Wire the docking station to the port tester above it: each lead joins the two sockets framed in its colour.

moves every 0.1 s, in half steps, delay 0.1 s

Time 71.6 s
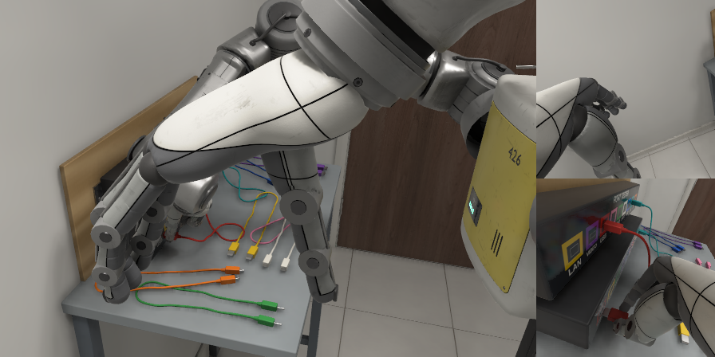C527 R457634448464593512528498596003t516537634i517564635m507549568r489547560e509540473 L495548311500600500600500491104t509510633i525388635m506387635r489387631e580531255

R496498505491500505500
R496498505501500502500t502513496i502487496
R496500500512500497500t503516494i503484494
R496500498514500496500t503519493i503482493
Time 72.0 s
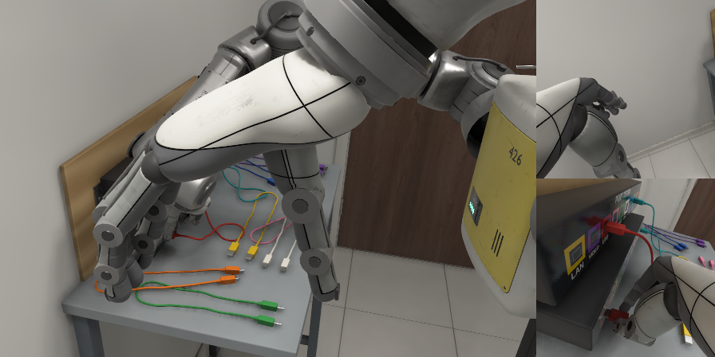C527 R456634449463592511527499596003t516537634i517564635m508549568r489547560e509540474 L495548311500600500600500491104t509510633i525388635m506387635r489387631e580531255

Rt503521492i504479491
Rt503523491i504476490
Rt504525490i505474488
Rt504525490i502473487
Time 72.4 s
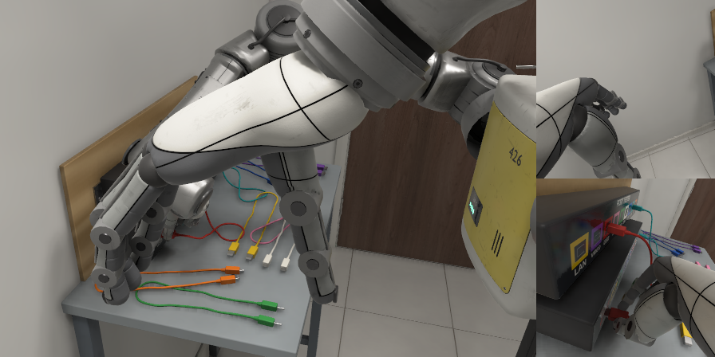C527 R456634449465592516528494596002t517538633i524564636m507549568r489547560e509541470 L495548311500600500600500491104t509510633i525388635m506387635r489387631e579531255

Rt504524490i499473487
Rt504525490i503474488
hold
hold
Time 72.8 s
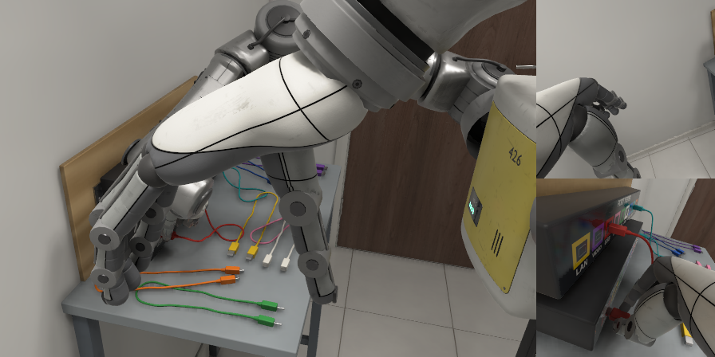C527 R456634448465592516528494596002t516537634i517563635m507549568r489547560e509542470 L495548311500600500600500491104t509510633i525388635m506387635r489387631e580531255

Rt505530486i505470485
R500500504498500501500t506537481i506463479
R499500505490500503500t506538480i507463478
R498498508484500505500t506538480i507462478
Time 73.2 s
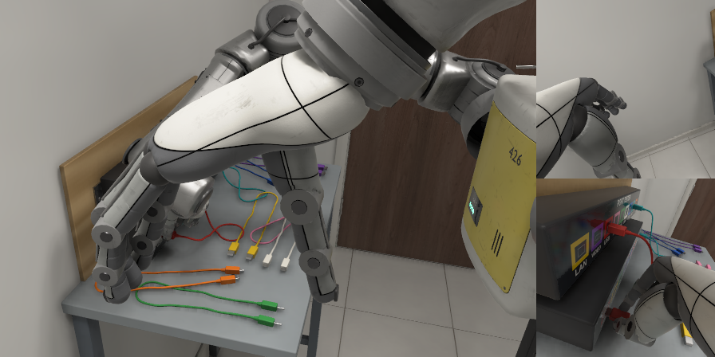C527 R456634448464592515528495596002t517538633i518563635m507549568r489547560e509541470 L495548311500600500600500491104t509510633i525388635m506387635r489387631e580531255

R497498506497500499500t506538480
R495500503512500497500t506538480i508462478
R492502502511500498500t506538480
R491502505498500501500t506538480
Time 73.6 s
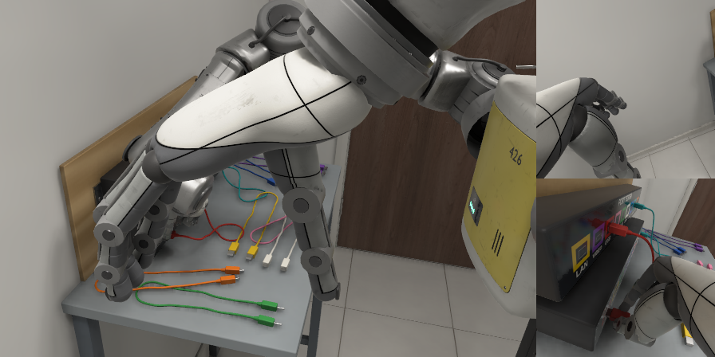C527 R456634448465592515527495596002t517538633i517563635m507549568r489547560e509541471 L495548311500600500600500491104t509510633i525388635m506387635r489387631e580531255

R492502509492500502500t506537480
R492502507t506537480
R493502504t506537480
R493504504t506537480
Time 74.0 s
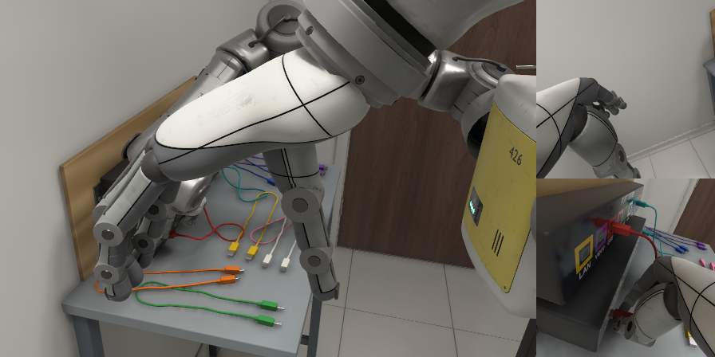C527 R454634449464593512527498596001t517539633i517564635m507549568r489547560e509542473 L495548311500600500600500491104t509510633i525388635m506387635r489387631e579531255

R492502507t506537481
R491500508t506537481
R490498506t506537481
R491500505t506537481
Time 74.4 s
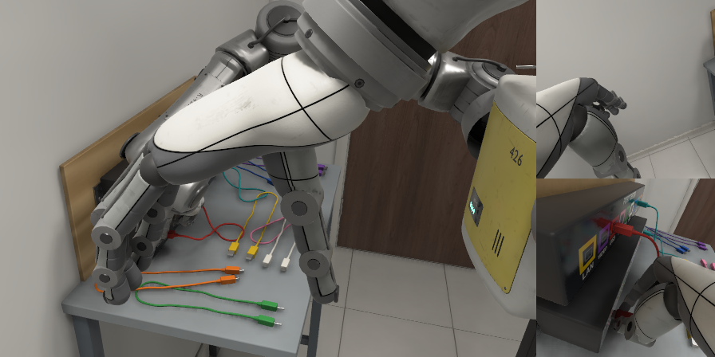C527 R454634449464593512527498596001t517538633i517563635m508549568r489547560e509542473 L495548311500600500600500491104t509510633i525388635m506387635r489387631e579531255

R491502505t506537481
R493502504t506537481
Rt506537481
Rt506537481
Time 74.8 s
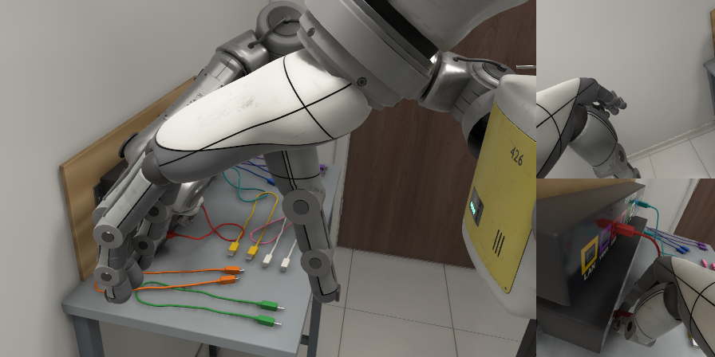C527 R453634449464593512527498596001t517538633i517564635m507549568r489547560e509542472 L495548311500600500600500491104t509510633i525388635m506387635r489387631e579531255

Rt505537481
Rt505537481
R498500504t505537481
R505500501500500500500t505537481
R510500501t505537481
R507498500t505537481
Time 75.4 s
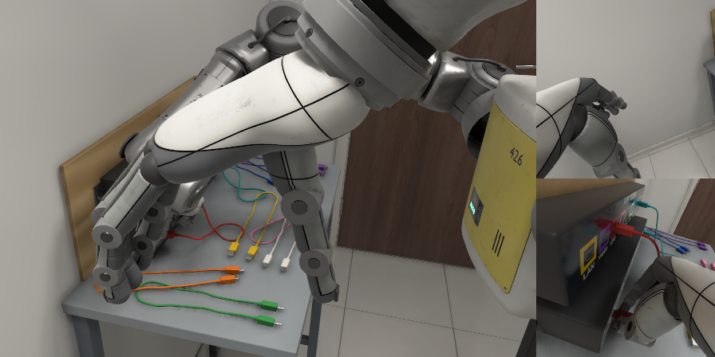C527 R454634449464593512527498596001t517538633i517563635m508549568r489547560e509542472 L495548311500600500600500491104t509510633i525388635m506387635r489387631e579531255

Rt505537481
Rt505537481
Rt505537481
Rt505537481
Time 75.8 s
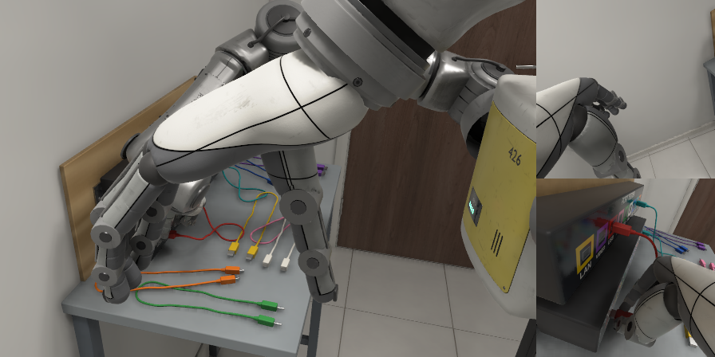C527 R454634449464593512527498596001t517538633i517564635m507549568r489547560e509542473 L495548311500600500600500491104t509510633i525388635m506387635r489387631e580531255

Rt505537481
Rt505537481
Rt505537481
Rt505537481
Rt505537481
Rt505537481
R499498503t505537481
R499496503497500502500t505537481
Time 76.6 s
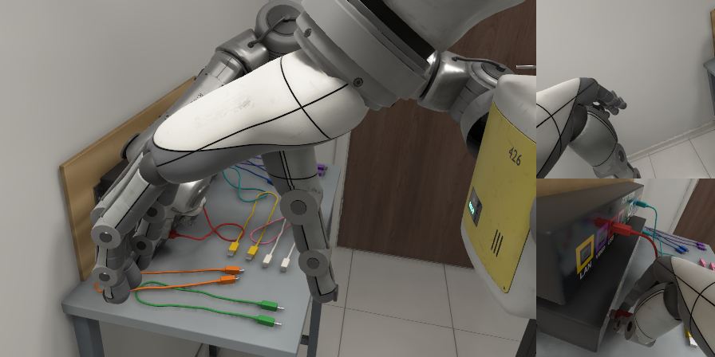C527 R454634449464593512527498596001t517538633i517564635m508549568r489547560e509542473 L495548311500600500600500491104t509510633i525388635m506387635r489387631e580531255

R499496503491500505500t505537481
R498498504498500501500t505537481
R497500502512500497500t505537481
Rt505537481
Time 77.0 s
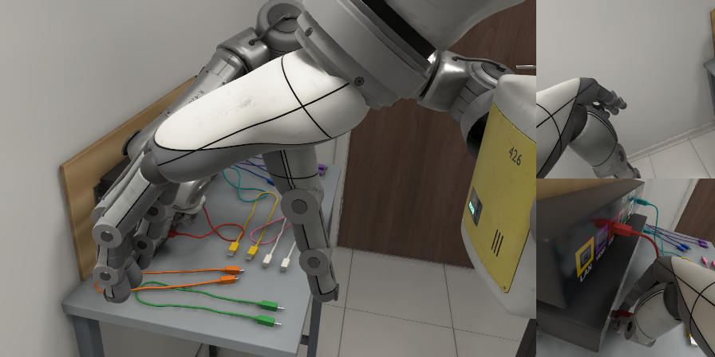C527 R454634449464593511527499596001t517538633i517563635m507549568r489547560e509541474 L495548311500600500600500491104t509510633i525388635m506387635r489387631e580531255

R497500502497500502500t505537481
R497498506489500504500t505537481
R495498507497500502500t505536481
Rt505537481
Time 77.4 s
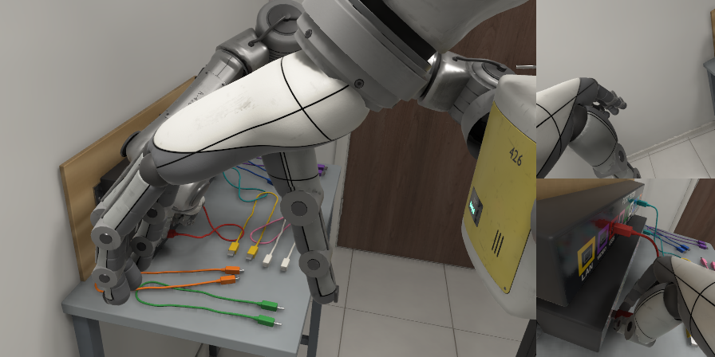C527 R454634449463592511527500596001t517538633i517564635m508549568r489547560e509542473 L495548311500600500600500491104t509510633i525388635m506387635r489387631e579531255

Rt505537481
Rt504537481
Rt504537481i508461477
Rt504537481
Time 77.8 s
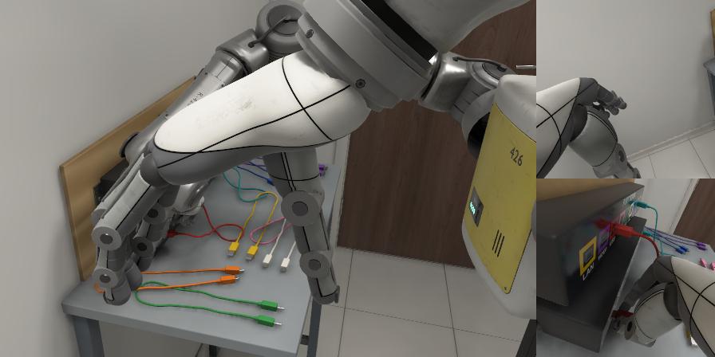C527 R454634449464592512528498596001t517538633i517564635m508549568r489547560e509542472 L495548311500600500600500491104t509510633i525388635m506387635r489387631e579531255

Rt504537481
Rt504537481
Rt504537481
Rt504537481
Rt504537481
Rt504537481
Rt504537481
Rt504537481
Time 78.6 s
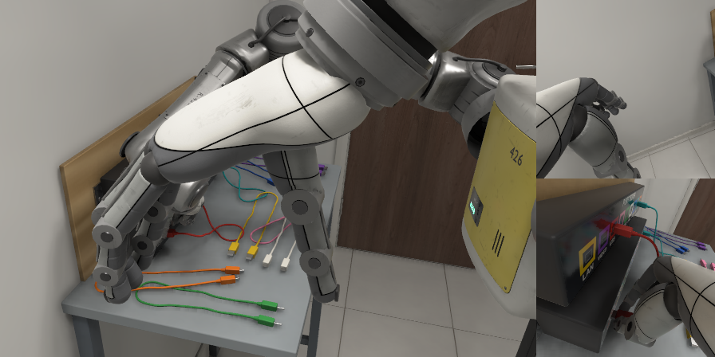C527 R454634449464592512528498596001t517538633i517564635m507549568r489547560e509542472 L495548311500600500600500491104t509510633i525388635m506387635r489387631e579531255

R498502504t504537481
R499502503t504536481
R497504502498500501500t504536481
R497504502494500501500t504536481
R495502503500500500500t504536482i508461477
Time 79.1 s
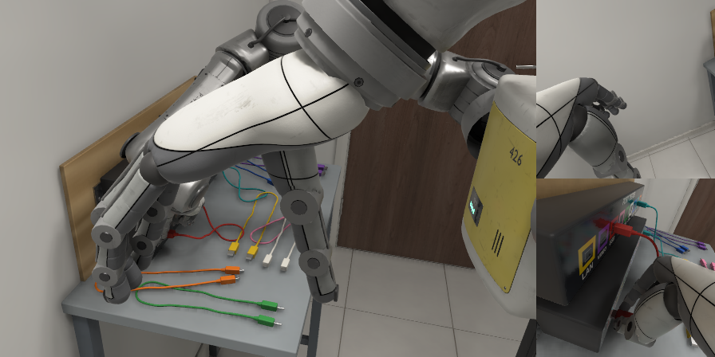C527 R454634449464592512528499596001t517538633i517564635m507549568r489547560e509542473 L495548311500600500600500491104t509510633i525388635m506387635r489387631e579531255

R497502502509500499500t504536482
R497500502t504537481
R495498503500500500500t504537481
R496498505496500500500t504536482
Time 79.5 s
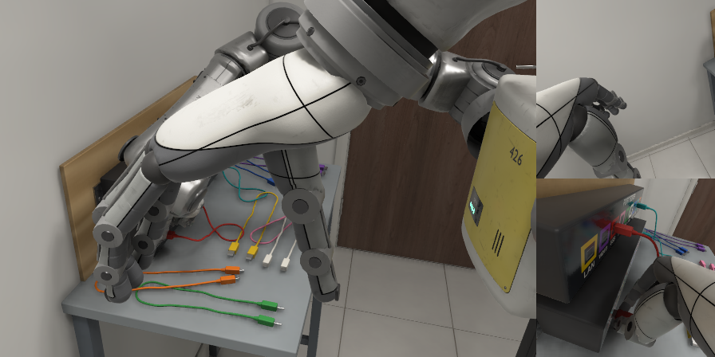C527 R453634449464592514528496596001t517539633i517564635m507549568r489547560e508543471 L495548311500600500600500491104t509510633i525388635m506387635r489387631e579531255

R497500506t504536482
R496502505t504536482
Rt504537481
Rt504537481
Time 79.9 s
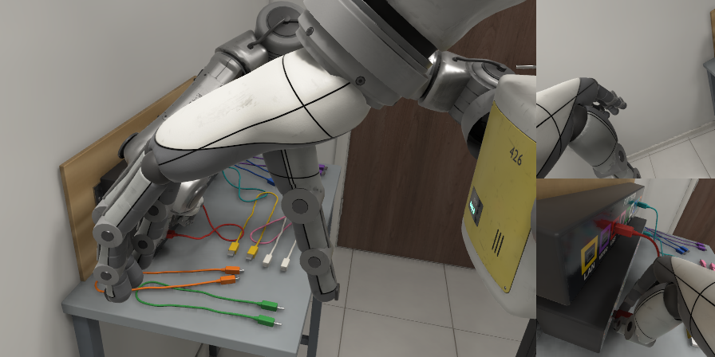C527 R453634449464593513528498596002t517538633i517563635m508549568r489547560e509542472 L495548311500600500600500491104t509510633i525388635m506387635r489387631e579531255

Rt504537481
Rt504537481
R494502506t504537481
R491502505t504537481
R490504506t504537481
Rt504536482
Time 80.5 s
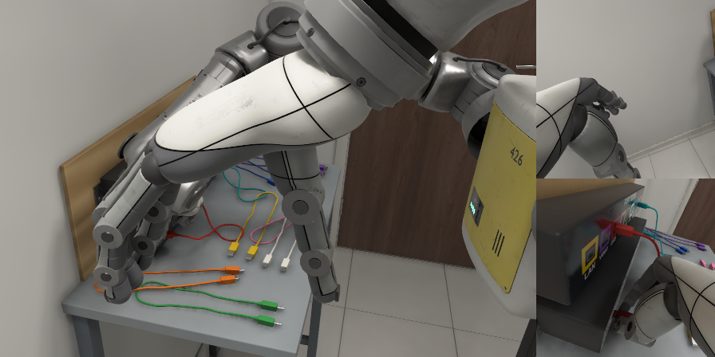C527 R453634449465593513528497596002t517538633i517563635m508549568r489547560e509543472 L495548311500600500600500491104t509510633i525388635m506387635r489387631e579531255

R490504506t504536482
Rt504537482
R494502506t505538480i508462478
R500500504t505538480
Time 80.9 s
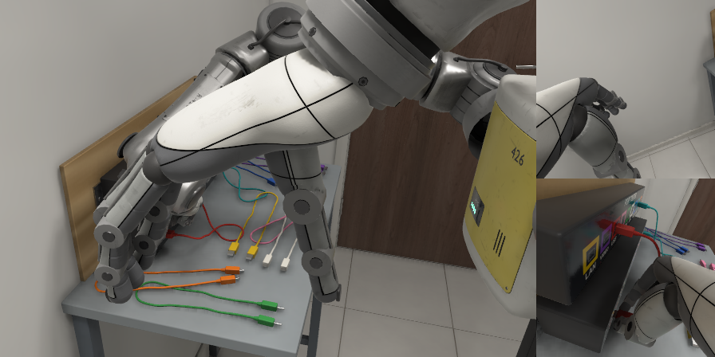C527 R453634449465593513528497596002t517538633i517563635m508549568r489547560e508543472 L495548311500600500600500491104t509510633i525388635m506387635r489387631e579531255

Rt505538480
Rt505538480
Rt505538480
Rt505538480
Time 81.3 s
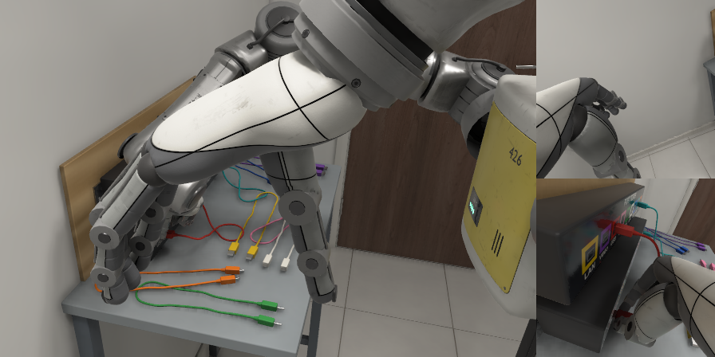C527 R453634449464593513528497596002t517538633i517563635m508549568r489547560e509542472 L495548311500600500600500491104t509510633i525388635m506387635r489387631e579531255

Rt503531486i506468484
Rt501513496i502487496
Rt500499500i500501500
hold
Ri500501500
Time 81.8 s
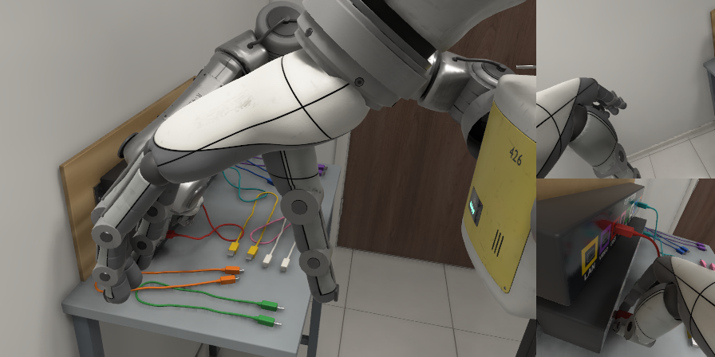C527 R453634449464592513528498596004t516536634i517565635m508549568r489547560e509542472 L495548311500600500600500491104t509510633i525388635m506387635r489387631e579531255

Rt500500499
R505498501t500499500i500502500
R513498499498498501500t500498499
R522500499
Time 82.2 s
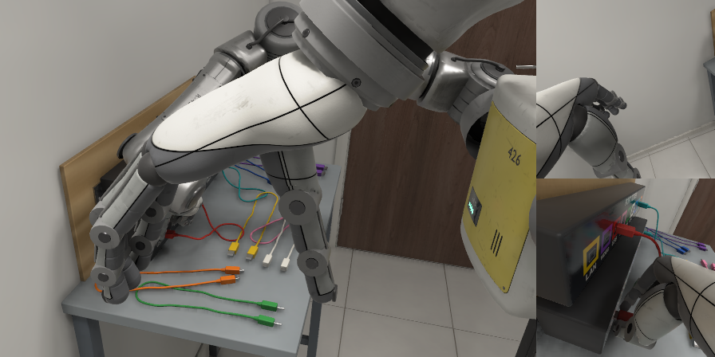C527 R453634449464592513528498596007t516535633i517567635m507549568r489547560e509542472 L495548311500600500600500491104t509510633i525388635m506387635r489387631e580531255

R527502498497496499500t500498500m500500502r500499502
R527502498497496499500t500499501m500498504r500498505
R526502497497496499500m499499508r500499505
R526502497t500500501i499500500m499500505r500499506
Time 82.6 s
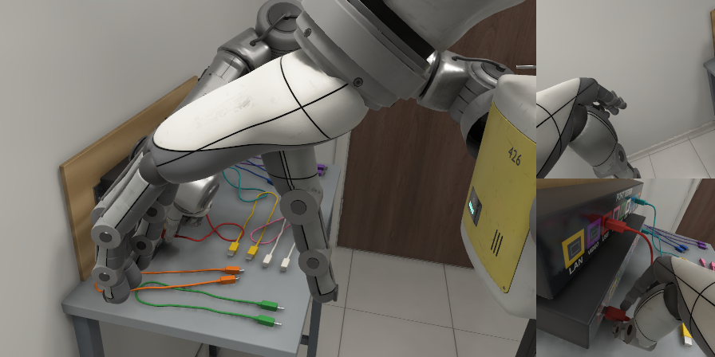C527 R458635449464593510525499597008t516533633i517568635m508547571r489546563e509541474 L495548311500600500600500491104t509510633i525388635m506387635r489387631e580531255

R518500499499498498500m500500503r500499505
Rm500500502r500498505
R503498501
Ri500498500m500500505r500499502
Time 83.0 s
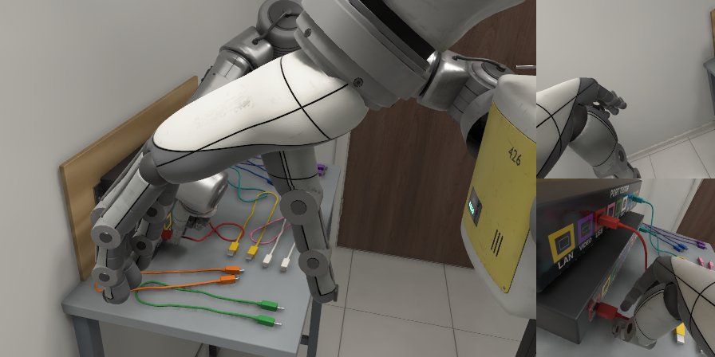C527 R460635448464593509524500597008t516533634i516568636m507547576r489544570e510540475 L495548311500600500600500491104t509510633i525388635m506387635r489387631e580531255

Rt501504500i501495500
Ri501495500
Rt501504500i501494500
Rt500503500i500495500
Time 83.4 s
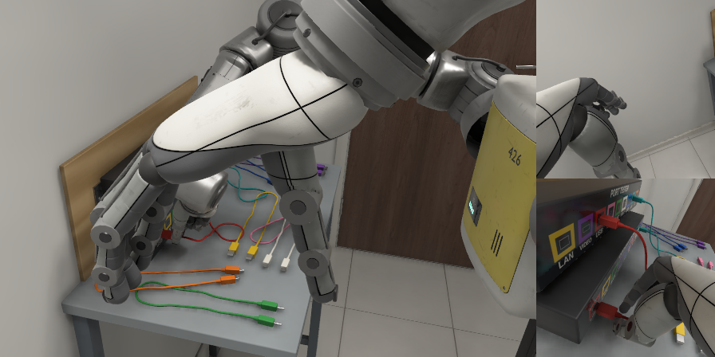C527 R460635448464593509524500597003t516536634i517564636m507547580r489543571e510540475 L495548311500600500600500491104t509510633i525388635m506387635r489387631e580531255

Rt500503500i500495500
Rt501503501i501494500
Rt501504500
Rt500504499i501494498
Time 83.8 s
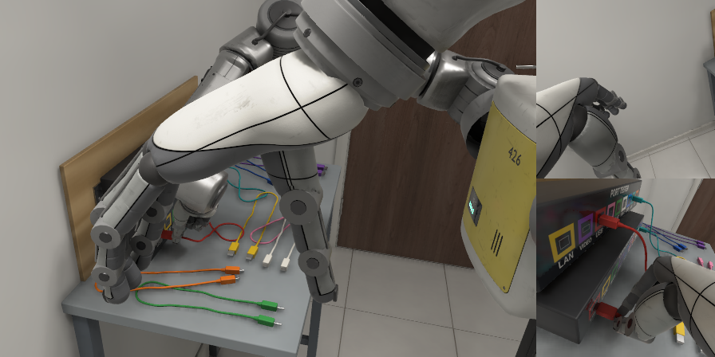C527 R461635448464593509524500597000t517539635i518559636m507547580r489543571e510540475 L495548311500600500600500491104t509510633i525388635m506387635r489387631e580531255

Rt502515495i503483494m500500498r500500498
Rt502524491i504475489m500500496r500500497
Rt503527489i505472487r500500497
Rt504529487i505470485m500500497r500500497
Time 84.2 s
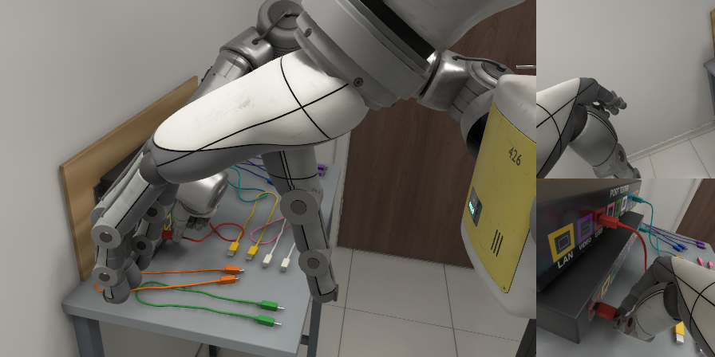C527 R461635448464593509524500597000t517540634i519557636m507547577r489543569e510540475 L495548311500600500600500491104t509510633i525388635m506387635r489387631e580531255

R495500503t503529487m500500497r500500497
R489500504t503529487i506470485m500500497r500500497
R483500507t503529487m500500497r500501497
R479500507499500503500t503529487m500500497r500501497
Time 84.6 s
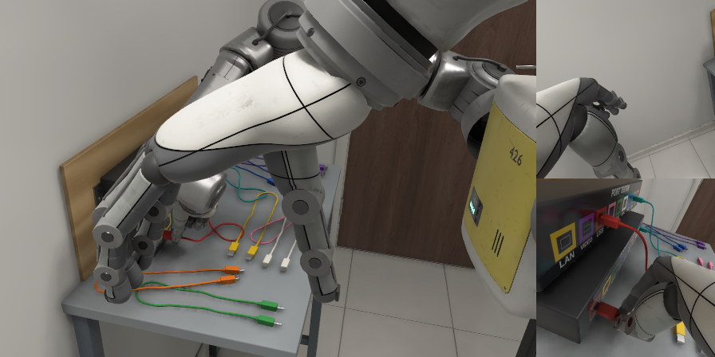C527 R460635448465593509524500597000t517541634i518557636m507547574r489543565e509540475 L495548311500600500600500491104t509510633i525388635m506387635r489387631e580531255

R474500508t503529487m500500497r500501497
R472500507t503529487m500500497r500501497
R478502506t503529487m500500497
R479504508t503528488m500501498r500501499
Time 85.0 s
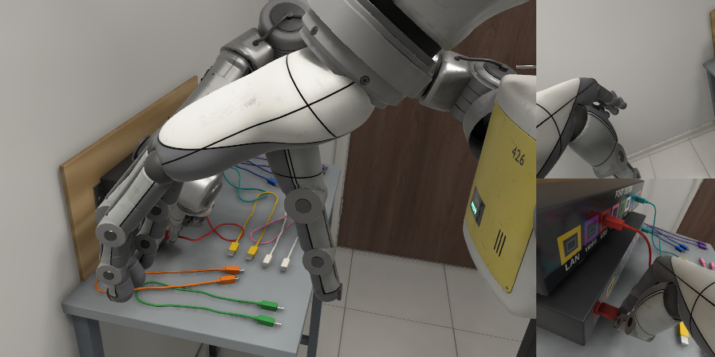C527 R459635448465593509524500597000t517541634i518557636m507547570r489545561e509541475 L495548311500600500600500491104t509510633i525388635m506387635r489387631e579531255

R480504509t503528488m500501498r500502499
R480502509t503528488
R480500509t503528488
R481500506t503528488
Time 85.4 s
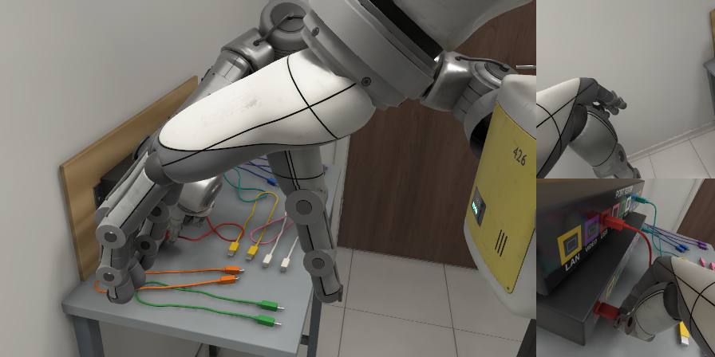C527 R459635448465593509524500597000t517541634i518557636m507548568r489547560e509542475 L495548311500600500600500491104t509510633i525388635m506387635r489387631e579531255

R489500504t503528488
R499500503t503528488
R499500503t503528488
Rt503528488
Rt503528488
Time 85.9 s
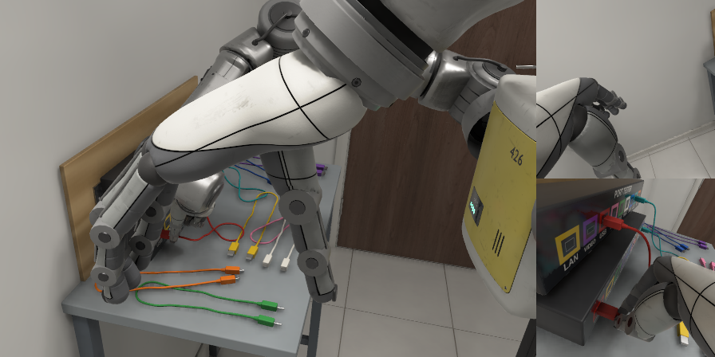C527 R459635448464593509524500597000t517541634i518557636m507548567r489547560e509541475 L494548311500600500600500491104t509510633i525388635m506387635r489387631e579531255

R497498502t503528488
Rt503528488
R503498501500500500500t503528488
R507498500t503528488
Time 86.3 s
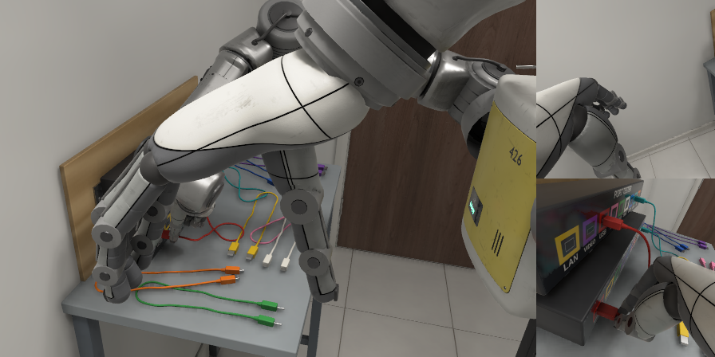C527 R459635448464593509524500597000t517541634i518557636m507548567r489547560e509541475 L495548311500600500600500491104t509510633i525388635m506387635r489387631e579531255

R507500500t503528488
Rt503528488
R507498500t503528488
Rt503528488
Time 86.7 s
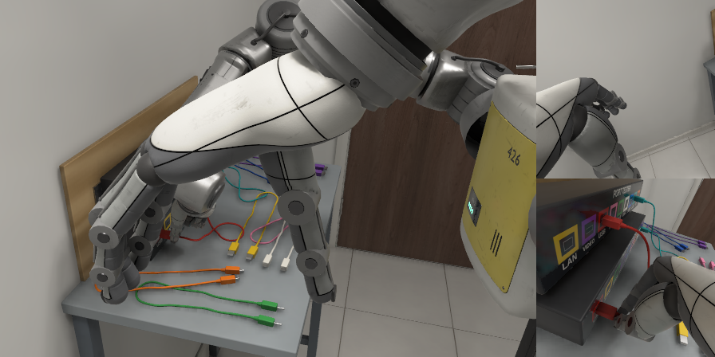C527 R459635448464593509524500597000t517541634i518557636m507548567r489547560e509540475 L494548311500600500600500491104t509510633i525388635m506387635r489387631e580531255

R505498501t503528488
R503498501t502521491i504477489m500500503r500499502
R499498503t500507497i501494497m500498507r500499505
R504494502t499496500i499507499m500499508r500497509
R512488500t499493500i498509499m500500507r500499507
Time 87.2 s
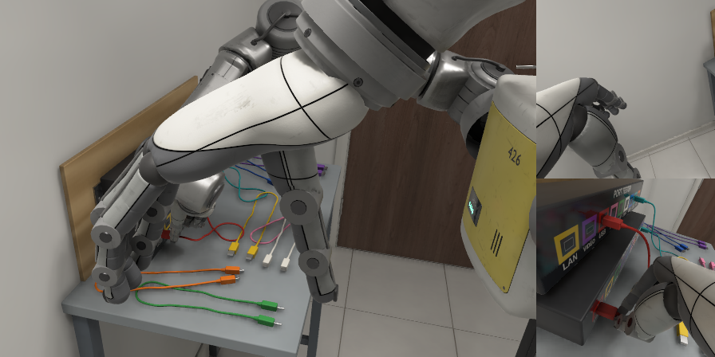C527 R459635448464593509524500597000t517541634i518558636m507547572r489546563e509540475 L495548311500600500600500491104t509510633i525388635m506387635r489387631e580531255

R515478498500498500500t499493500i499509499m500500503r500499505
R518468499t499496500i499505500m499500502r500499503
R522460499499492503500t500499500m499500502
R526454497500486507500i500500501m500500502
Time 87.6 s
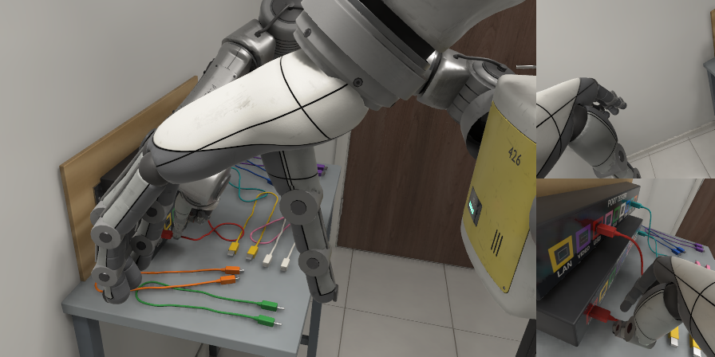C527 R462631448464593508523500597007t516534634i517567635m507547577r489544571e511537476 L495548311500600500600500491104t509510633i525388635m506387635r489387631e580531255

R530450496501480509500m500500502
R533448497500474512500
R535448496501470513500i500499500m500500501
R535450496502468515500
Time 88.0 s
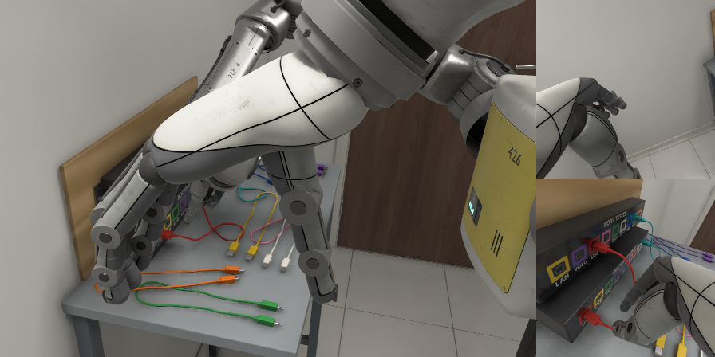C527 R468621447456590502506501600006t516534634i517567636m507547580r489543571e515527480 L495548311500600500600500491104t509510633i525388635m506387635r489387631e580531255

R533456493502470515500
R529462490499470514500
R521472488498474513500
R515484489499478510500
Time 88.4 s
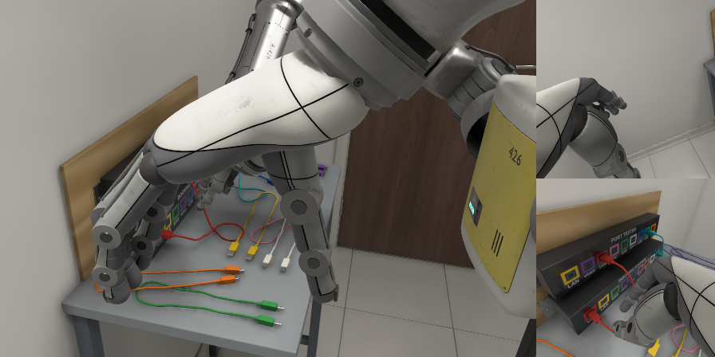C527 R473612444447585491484501599006t516534634i517566636m507547580r489543571e520517484 L495548311500600500600500491104t509510633i525388635m506387635r489387631e580531255

R507496492500486507500
R504502495500490504500
R502504499
hold
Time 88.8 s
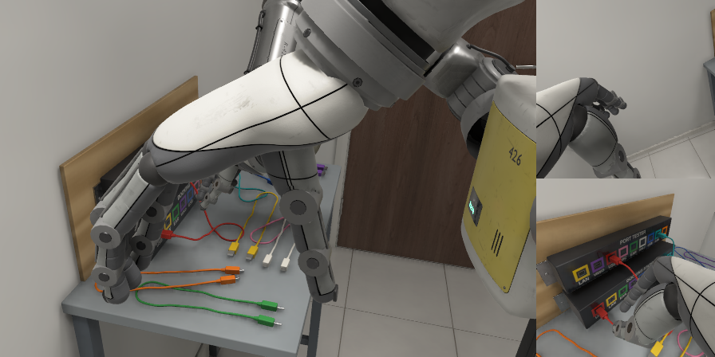C527 R474611442445582486474500597006t516534634i517566636m507547580r489543571e522515485 L495548311500600500600500491104t509510633i525388635m506387635r489387631e580531255

hold
hold
B497498500
B487494500
B472487500
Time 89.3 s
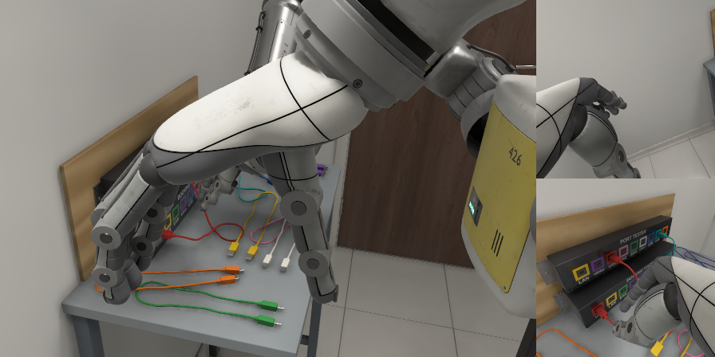C527 R474611442445582486474499597006t516534634i517566636m507547580r489543571e522515485 L495549311500600500600500491104t509510633i525388635m506387635r489387631e580531256

R510494506498500501500 B459480500
B452476500
B452476500
B459480500
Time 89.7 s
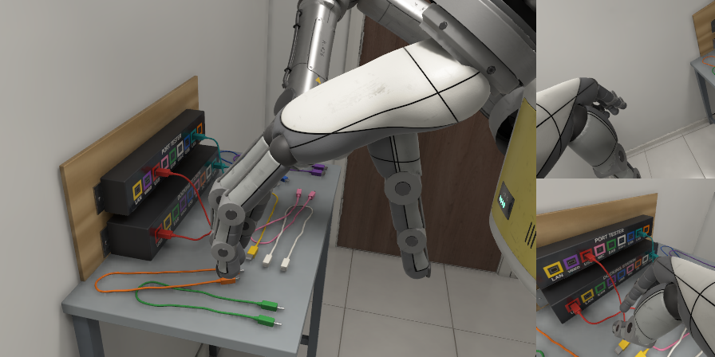C527 R493610449444582485474500597006t516534634i517566636m507547580r489543571e538515492 L514547318500600500600500491104t509510633i525388635m506387635r489387631e596531261

B471485501
R491504496 B486493501
hold
hold
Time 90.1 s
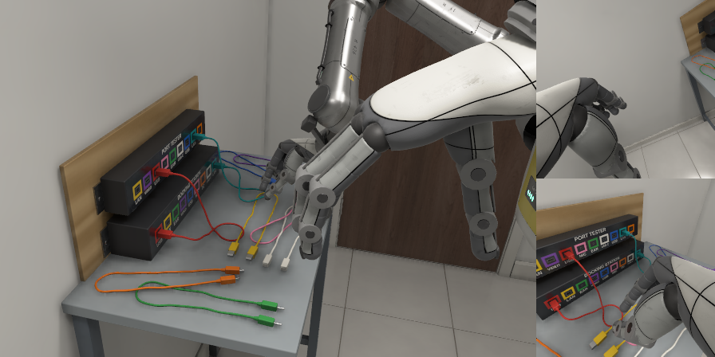C527 R503611453445582485474500597006t516534634i517566636m507547580r489543571e551516497 L524548322500600500600500491104t509510633i525388635m506387635r489387631e608531267

hold
hold
hold
hold
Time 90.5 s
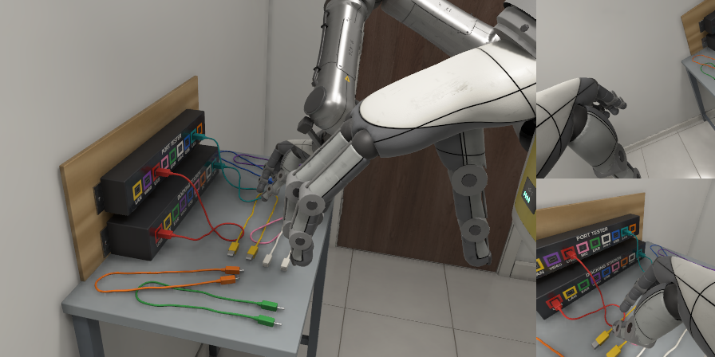C527 R503611453445582485474500597006t516534634i517566636m507547580r489543571e551515497 L524548322500600500600500491104t509510633i525388635m506387635r489387631e609531266

hold
hold
R501500502500496500500t500502500i500496500
R504502502500492500500t501504500i501495500
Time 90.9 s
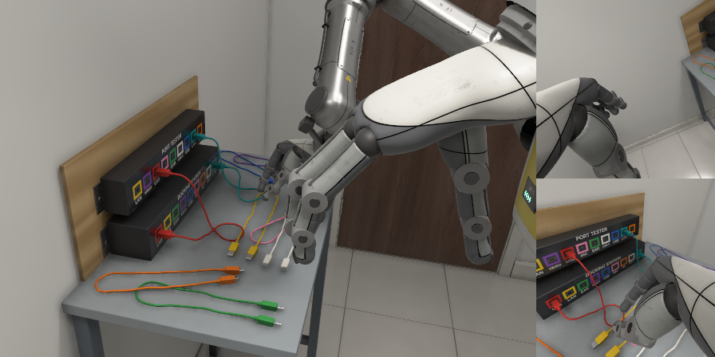C527 R503611453445582485474500597006t516534634i517566636m507547580r489543571e551515497 L523548322500600500600500491104t509510633i525388635m506387635r489387631e609531266

R503508505500486500500i501495500
R501516506500480500500t500504501i500497500
R499522505498472501500t501503501
R499526505498466501500t500506498i501492497m500500499
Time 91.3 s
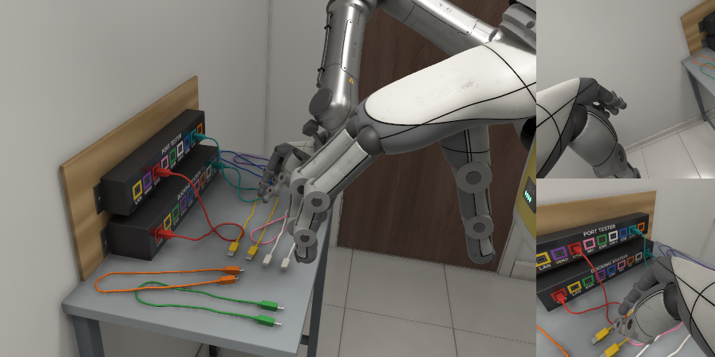C527 R503614453447582479463500593000t517539635i517561636m507547580r489543571e551516499 L524548322500600500600500491104t509510633i525388635m506387635r489387631e609531266

R500526507500462500500t500502500i500499500m500500501
R501526506500462500500i500502500
R500526504498464501500m500500501
R499526505498464501500e511512535
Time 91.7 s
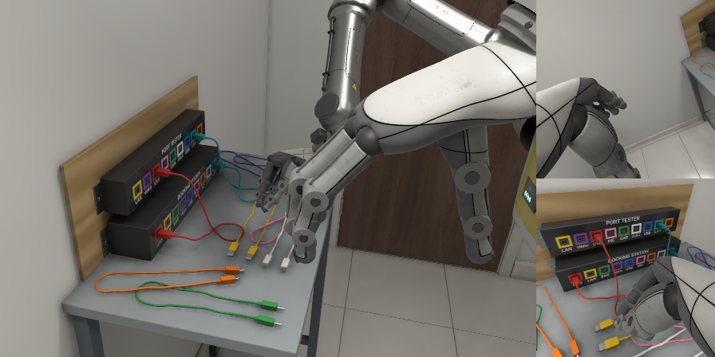C527 R502619453454582466440500580000t517541635i518559635m507547581r489543571e553519507 L524548322500600500600500491104t509510633i525388635m506387635r489387631e609531266

R499528505500462500500
R499526505500462500500
R497524506500464500500
R492524507498464501500
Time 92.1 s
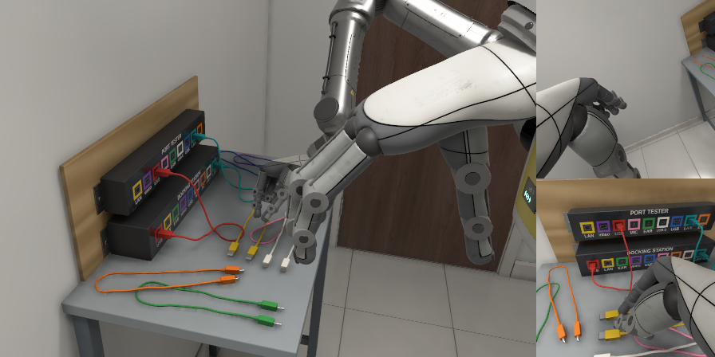C527 R502625453465582455421500561000t517541635i518561635m507547581r489543571e555521515 L524548322500600500600500491104t509510633i525388635m506387635r489387631e609531266

R488524507498464501500e512526541
R483522507498464501500e514532545
R480522509500466500500e512536541 L504498502
R475522509500470500500e508540534
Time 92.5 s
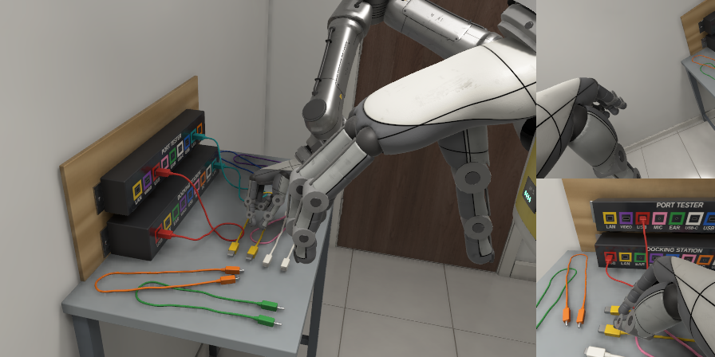C527 R499631454478582447408500539000t517541635i518561635m507547581r489543571e558526523 L524548322500600500600500491104t509510633i525388635m506387635r489387631e609531266

R471524510498478501500e501542525
R469528511498488501500e495546519
R470528512498494501500e493548516
R474528515e495546515
